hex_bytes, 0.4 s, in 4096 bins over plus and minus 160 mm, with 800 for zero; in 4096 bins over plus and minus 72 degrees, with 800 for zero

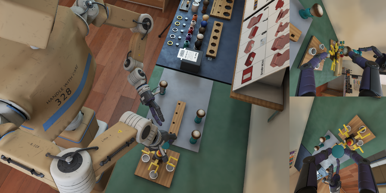R 102 898 360, 37 91 20, -85 41 -32, 27, tips 0 -22 145, 0 22 146. L 95 972 500, 47 24 -85, 5 -97 -24, 56, tips 0 37 146, 0 -36 147. Base. Camera 1151, 2 84 54, 100 -2 0

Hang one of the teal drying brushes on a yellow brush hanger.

9B168B8E47C29844E3E708008008008008008009B36D29AAA298DFA5F8E2800800800800800800800800800
